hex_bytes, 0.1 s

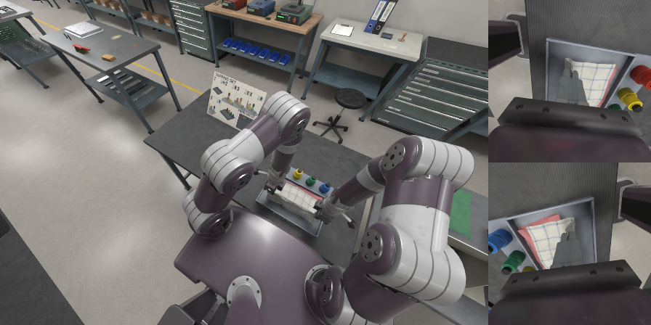R 327 740 185, 0 100 1, -56 1 -83, 2. L 129 741 306, -1 100 0, 55 1 83, 2. Base. Camera 845, 0 85 53, 100 0 0

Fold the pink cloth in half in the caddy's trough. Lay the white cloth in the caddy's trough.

804772895800800800F8D7FF88A898800800800F78800800800
